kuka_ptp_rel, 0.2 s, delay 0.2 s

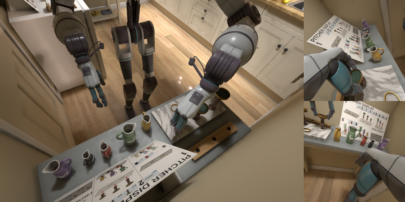R joints -36 17 16 139 22 -56 22, 300 -319 25, 10 20 -97, 97 -25 5, 119, tips 21 -14 152, 30 130 154, 6 130 155. L joints 60 29 -68 98 61 -60 -4, 627 -71 114, 0 1 -100, -43 90 1, 48, tips 22 -22 153, 30 -91 154, 6 -89 154. Torso joints 568. Base. Camera 810 -337 640, -49 30 -82, 44 89 7

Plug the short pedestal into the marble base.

R: PTP_REL {A1 0.04, A2 -0.05, A3 -0.07, A4 0.06, A5 -0.13, A6 -0.08, A7 0.02}
L: PTP_REL {A1 -0.81, A2 0.56, A3 0.33, A4 0.19, A5 0.17, A6 1.37, A7 -0.62}
L: GRIP(33.1)
